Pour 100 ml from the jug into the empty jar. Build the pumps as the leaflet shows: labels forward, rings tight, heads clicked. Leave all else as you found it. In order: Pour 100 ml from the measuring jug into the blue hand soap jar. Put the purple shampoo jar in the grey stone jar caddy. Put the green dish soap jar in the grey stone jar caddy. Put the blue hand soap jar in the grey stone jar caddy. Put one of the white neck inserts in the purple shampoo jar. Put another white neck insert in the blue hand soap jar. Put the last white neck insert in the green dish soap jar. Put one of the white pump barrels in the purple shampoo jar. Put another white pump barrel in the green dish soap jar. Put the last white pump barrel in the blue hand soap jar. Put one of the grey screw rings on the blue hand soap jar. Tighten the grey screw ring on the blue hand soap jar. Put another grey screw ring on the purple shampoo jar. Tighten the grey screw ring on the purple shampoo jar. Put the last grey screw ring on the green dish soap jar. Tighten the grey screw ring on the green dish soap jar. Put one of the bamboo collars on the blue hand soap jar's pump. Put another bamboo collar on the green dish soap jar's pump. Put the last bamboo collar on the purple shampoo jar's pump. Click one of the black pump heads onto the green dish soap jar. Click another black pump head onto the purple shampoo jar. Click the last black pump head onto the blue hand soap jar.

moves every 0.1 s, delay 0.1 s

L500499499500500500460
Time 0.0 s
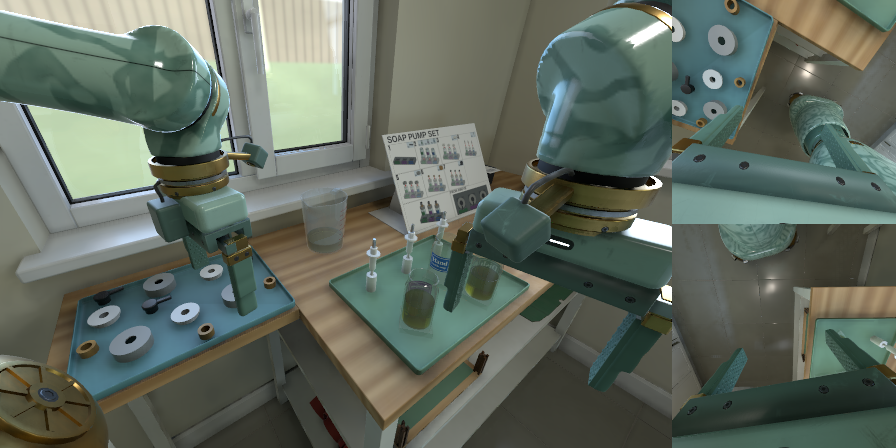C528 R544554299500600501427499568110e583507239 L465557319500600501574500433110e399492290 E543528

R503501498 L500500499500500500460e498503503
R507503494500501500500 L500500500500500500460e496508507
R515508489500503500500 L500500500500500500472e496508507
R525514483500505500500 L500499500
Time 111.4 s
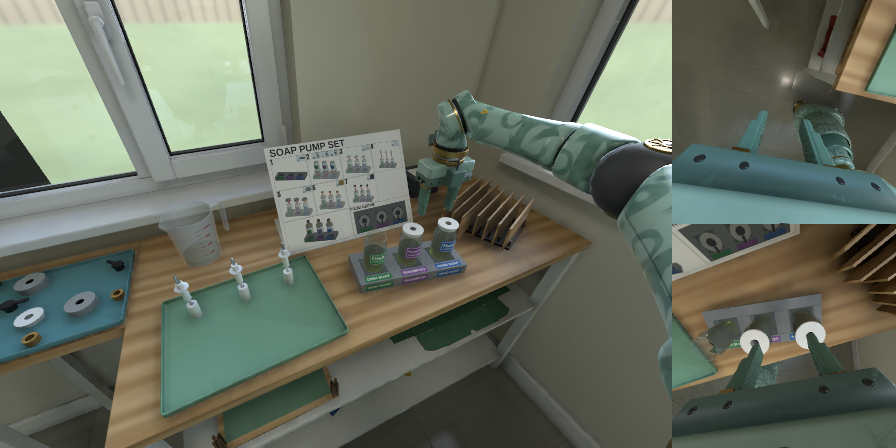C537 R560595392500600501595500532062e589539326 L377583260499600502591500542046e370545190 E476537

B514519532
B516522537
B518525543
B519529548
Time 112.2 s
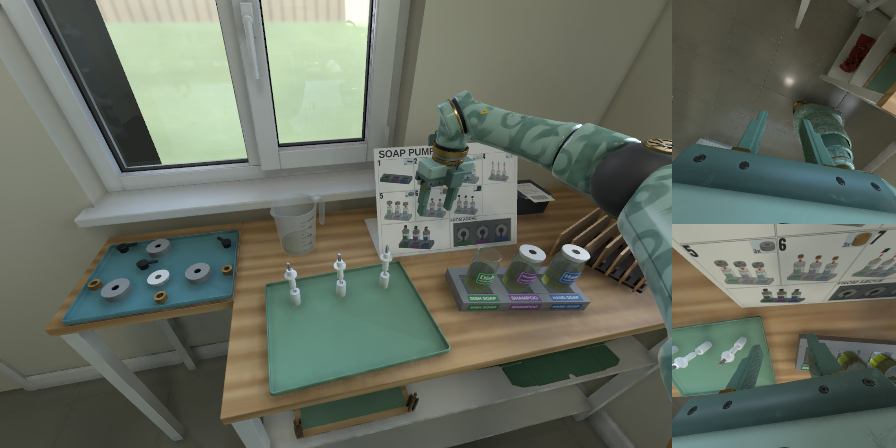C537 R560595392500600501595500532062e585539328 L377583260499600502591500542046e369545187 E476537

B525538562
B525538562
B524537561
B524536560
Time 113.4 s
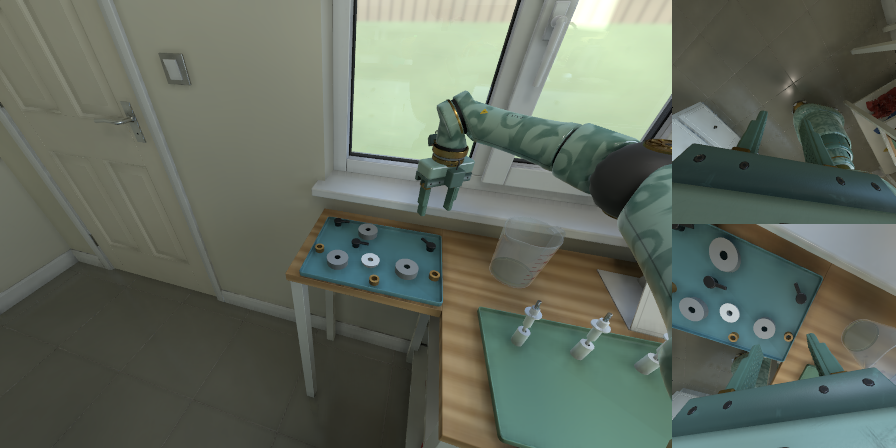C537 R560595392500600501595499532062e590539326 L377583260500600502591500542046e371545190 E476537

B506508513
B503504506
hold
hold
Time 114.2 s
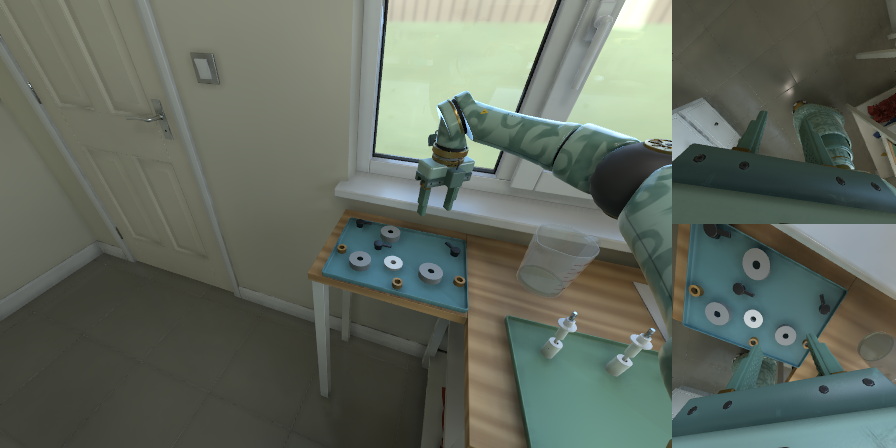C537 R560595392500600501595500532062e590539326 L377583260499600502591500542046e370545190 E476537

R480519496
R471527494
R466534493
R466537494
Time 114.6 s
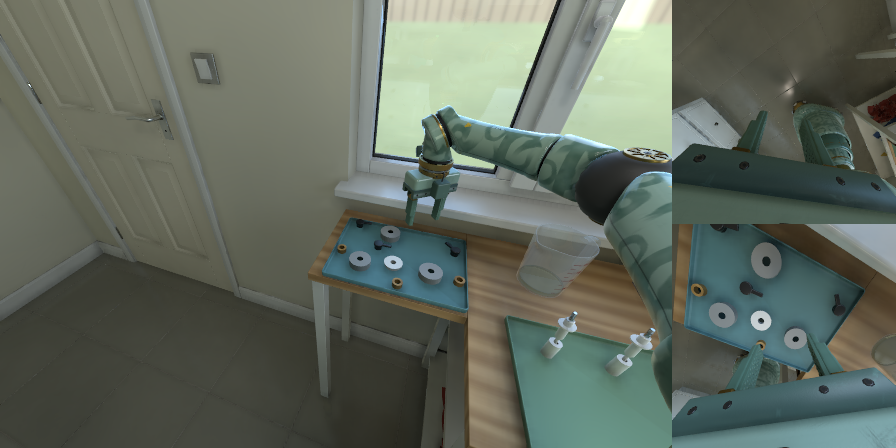C537 R552603390500600501595499532062e587543327 L377583260499600502591500542046e370545190 E476537

R474539495
R483539496
R492529498
R497519499
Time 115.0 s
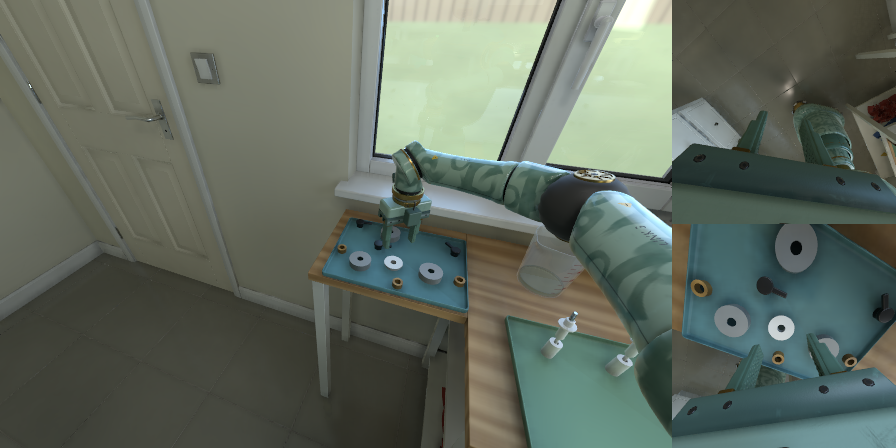C537 R540619388501600500595499532062e580551329 L377583260499600502591500542046e370545190 E476537

R500508500
hold
R500499500
hold
hold
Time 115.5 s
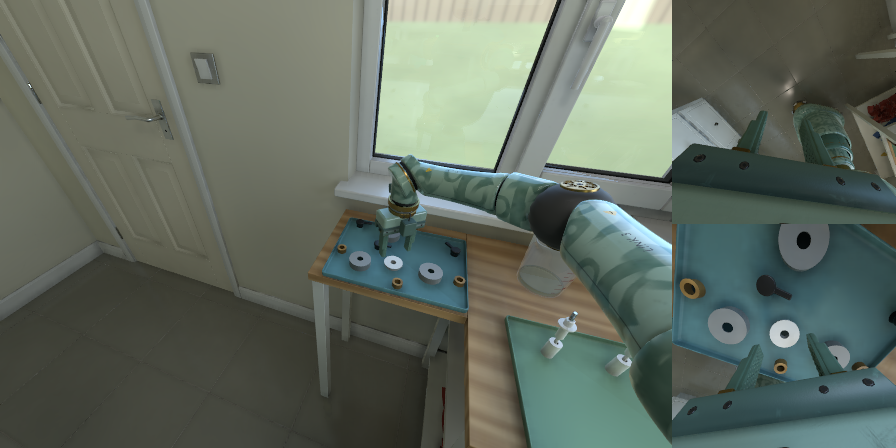C537 R539624388500600501595499532062e578554329 L377583260499600502591500542046e370545190 E476537

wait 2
R501505499500499500500
R501511499
R501518499
R501522500
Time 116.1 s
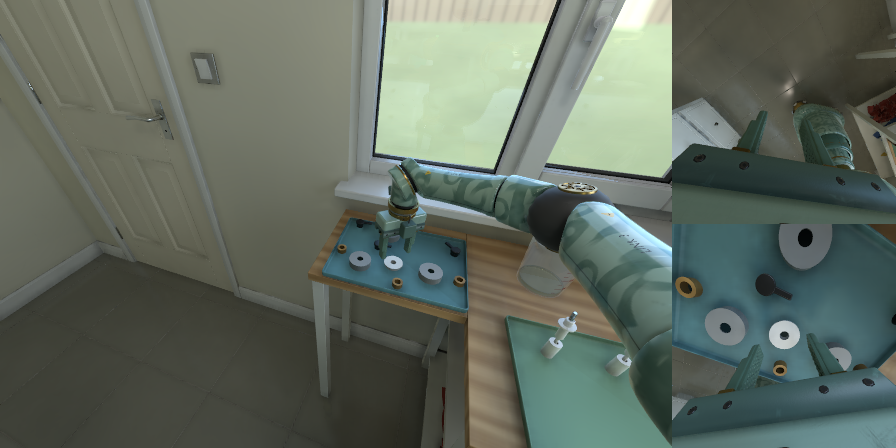C537 R540627388500600501594499533062e578555329 L377583260499600502591500542046e370545190 E476537

R500519500
R500512500
R500505499
R500501499
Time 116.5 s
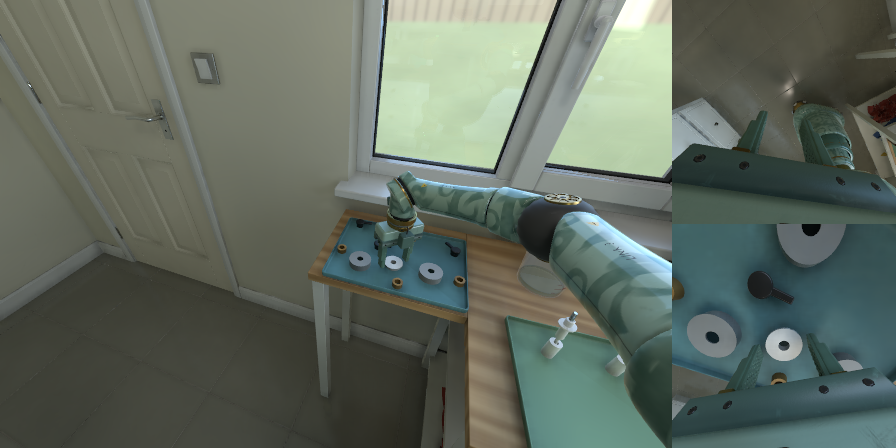C537 R540635388501600501594499533062e576559329 L377583260499600502591500542046e370545190 E476537

hold
hold
R500499500500500500460
R500499500500500500460
R500500500500500500460
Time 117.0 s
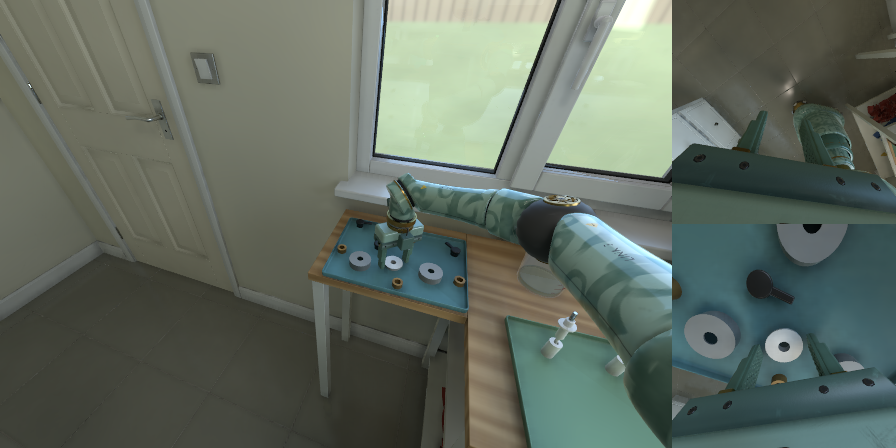C537 R540635388500600501594499533060e576559329 L377583260499600502591500542046e370545190 E476537

R500500500500500500490
R500500499500500500490
R500500499500500500490
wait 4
R501494500
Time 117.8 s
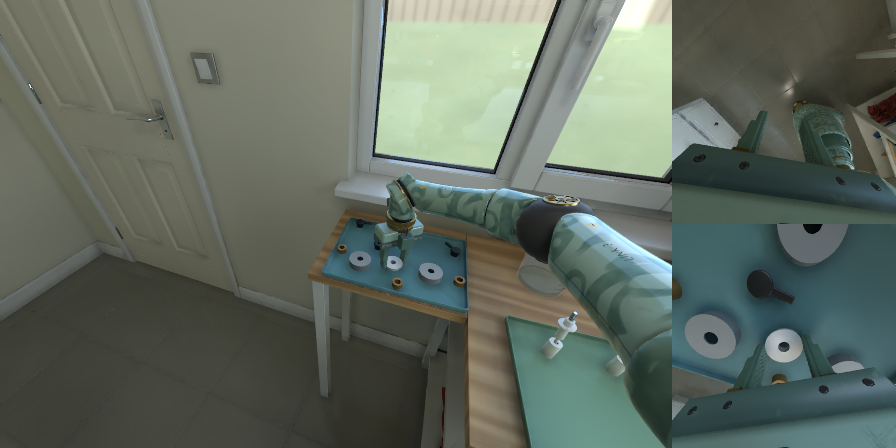C537 R540635388501600501594499533048e576559329 L377583260499600502591500542046e370545190 E476537

R501487499
R501474498498500500500
R502464495496499499500
R503457490494499498500
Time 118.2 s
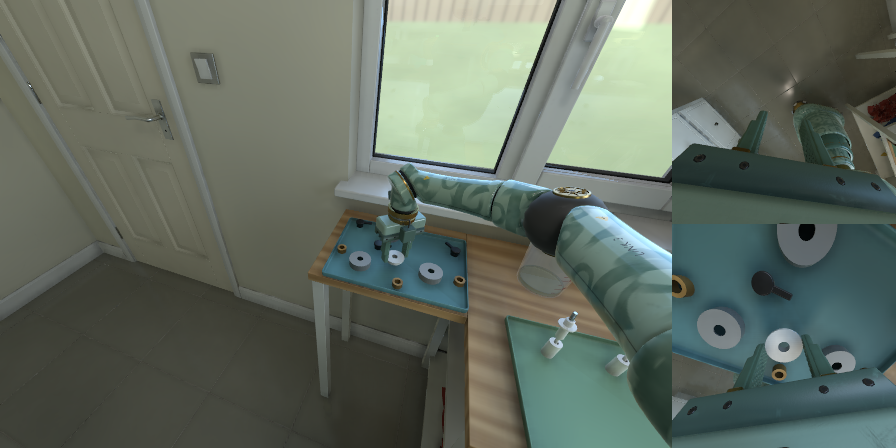C537 R540627388501600499594500533048e577556329 L377583260499600502591500542046e370545190 E476537

R506455484492499497500
R509456476491499497500
R511460469491499497500
R513465468492499497500
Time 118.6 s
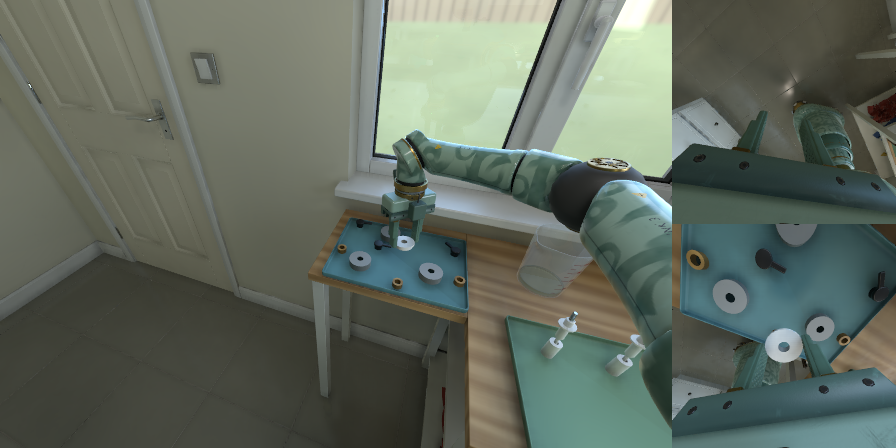C537 R543609380504599489594500534048e582546329 L377583260499600502591500542046e370545190 E476537

R512470471493499497500
R508479478494499498500
R505486486
R502494493498500499500
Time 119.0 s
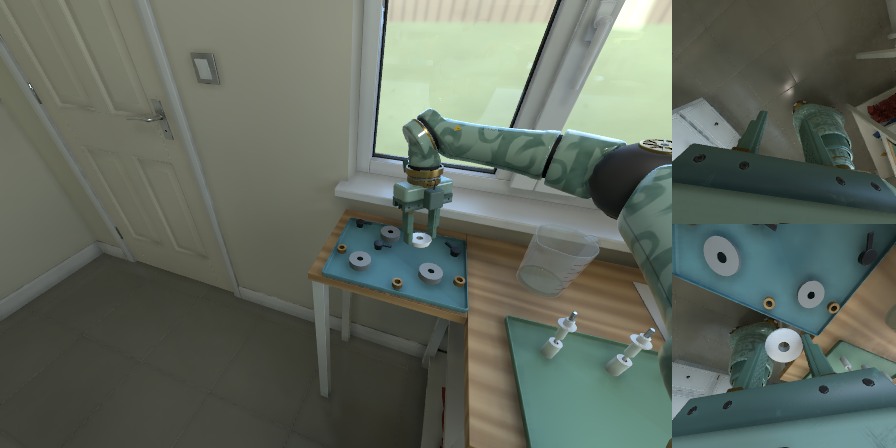C537 R547598369507598480593500536048e589539326 L377583260499600502591500542046e370545190 E476537

R501498498
hold
hold
hold
B499497494
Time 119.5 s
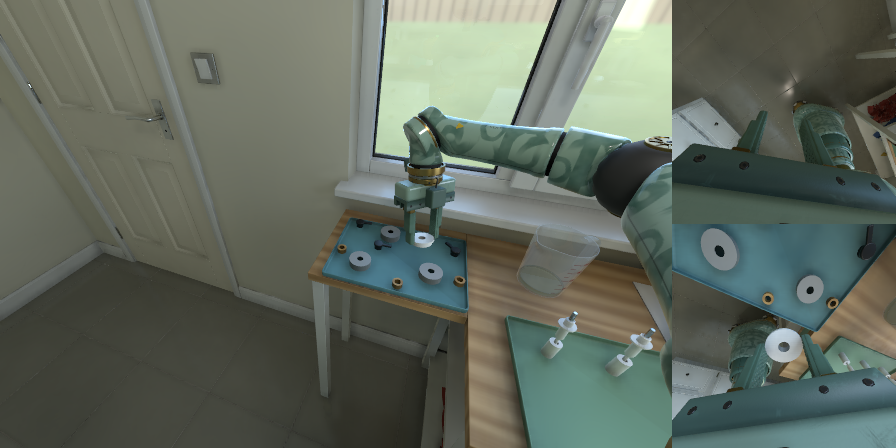C537 R547597368508597479593500536048e590538326 L377583260499600502591500542046e370545190 E476537

B496491484
B493485472
B491480461
R502500500500500501500 B489475451
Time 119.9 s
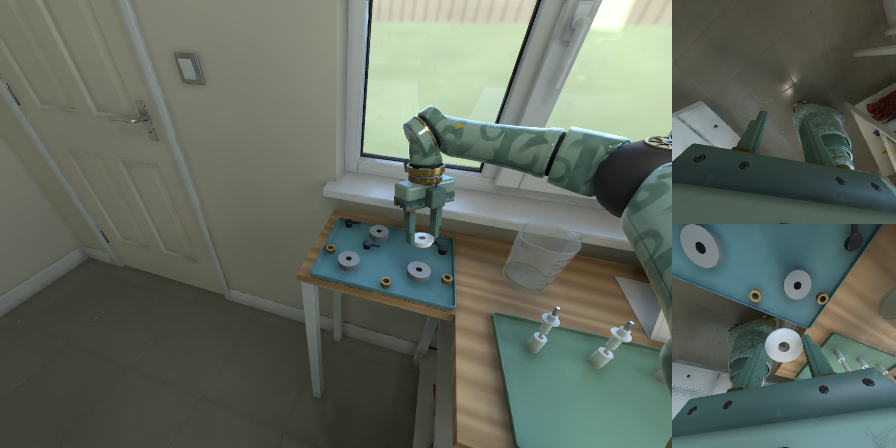C537 R547597368509597479593499536048e591538326 L377583260500600502591500542046e371545190 E476537

B486470442
B483466434
B482463428
B481461424
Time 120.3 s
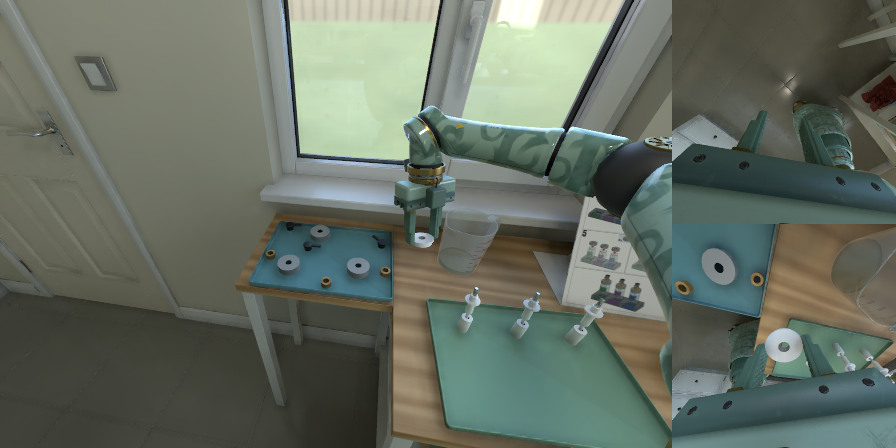C537 R547597368508597479593500536048e596538323 L377583260500600502591500542046e373545193 E476537

B480460422
B480459420
B480460421
R501499499 B481461425
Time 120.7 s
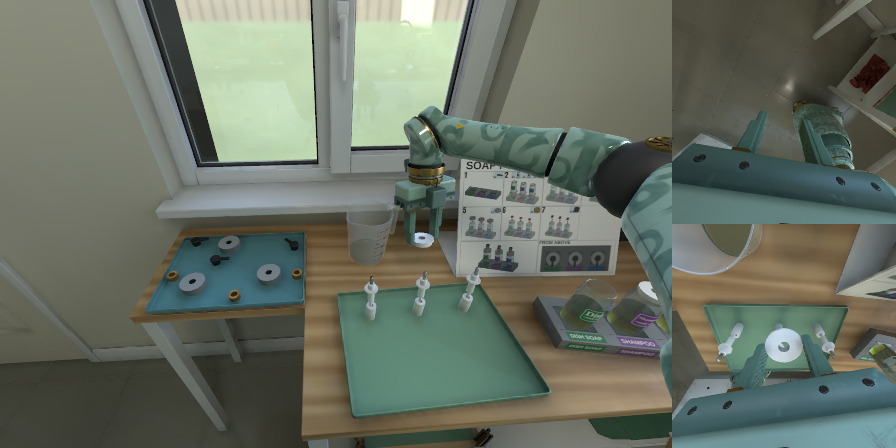C537 R547597368508598479593500536048e590538326 L377583260500600501591500542046e371545190 E476537

B483464431
B484467436
B486472444
B489476454
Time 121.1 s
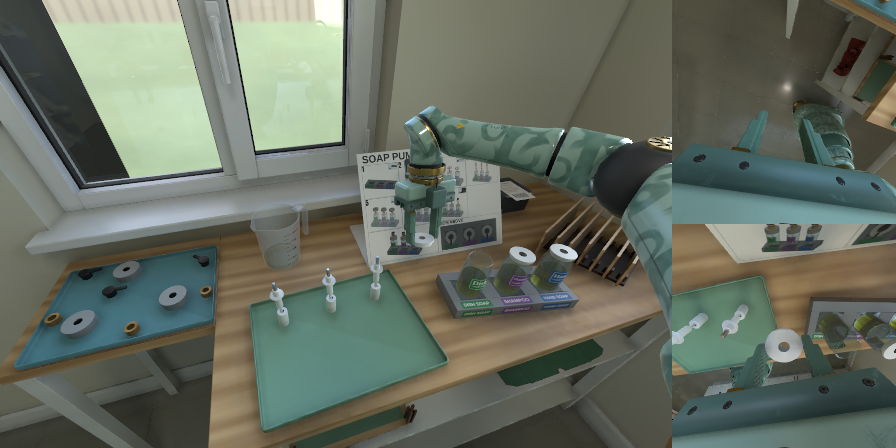C537 R547597368508598479593500536048e595538324 L377583260499600501591500542046e372545193 E476537

B492481464
B494487476
B497494488
hold
